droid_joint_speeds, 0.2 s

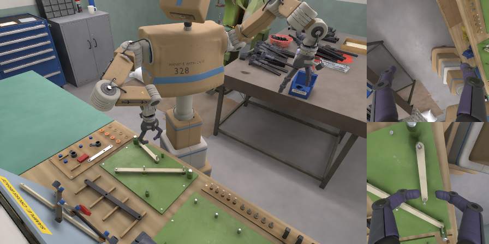R joints 82 39 -119 142 -73 -30 89, 184 -266 91, -1 0 -100, -19 98 0, 28, tips 0 -23 130, 0 22 130. L joints 142 14 -146 71 -75 58 -141, 446 308 434, 0 0 -100, 0 -100 0, 126, tips 0 75 146, 0 -74 147. Torso joints 597. Base. Camera 1040 -486 900, -72 33 -61, 40 91 3

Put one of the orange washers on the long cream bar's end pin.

[0.00, 0.02, 0.00, -0.01, 0.01, 0.00, -0.03, 0.78, 0.000, 0.000, 0.000, 0.000, 0.000, 0.000, 0.00, -0.02, 0.00, -0.01, 0.00, 0.01, 0.00, 0.00, 0.000, 0.000, 0.000, 0.000, 0.000, 0.000, 0.000, -0.001, 0.138, -0.51]
